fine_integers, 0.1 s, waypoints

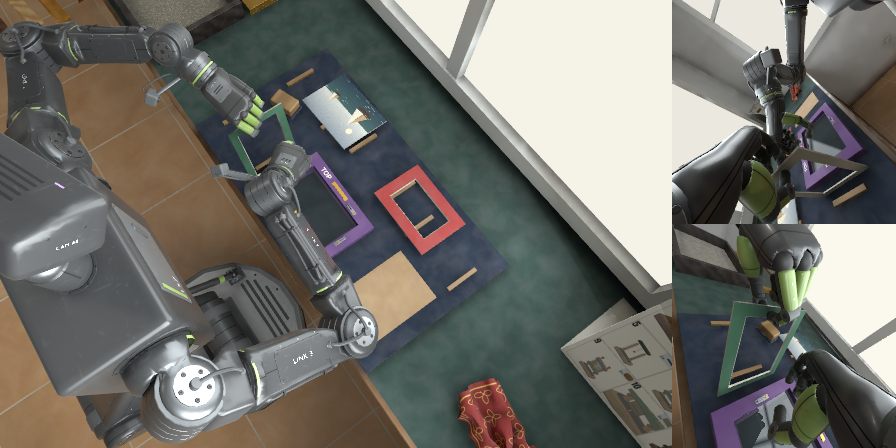R 385 95 106, 0 12 -99, 80 60 7, 19, tips 17 23 106, 17 70 108, 7 43 74, -10 40 66, -21 39 59. L 381 185 174, 35 -29 -89, -4 95 -32, 0, tips 18 -37 106, 20 -51 106, 6 -44 65, -10 -41 58, -21 -40 53. Base. Camera 238 -318 1042, 17 25 -95, 81 -58 -1
38521,9524,10555,-13718,-27642,-1615,1927,1704,2251,10613,1683,7037,10755,664,4319,7378,-960,4019,6593,-2072,3936,5923,38068,18502,17415,-1330,27564,-4422,0,1834,-3709,10613,2004,-5102,10640,643,-4372,6486,-979,-4076,5810,-2138,-3993,5295,0,0,0

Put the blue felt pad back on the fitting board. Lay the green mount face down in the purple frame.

41257,9639,15554,-8518,-29859,-550,1828,1664,2314,10625,1636,7037,10749,665,4320,7388,-964,4021,6597,-2045,3936,5903,38064,18494,17410,-1328,27562,-4422,0,1937,-5276,9599,2182,-3756,9729,642,-4369,6382,-984,-4161,5692,-2161,-4164,5117,-40,-87,-1
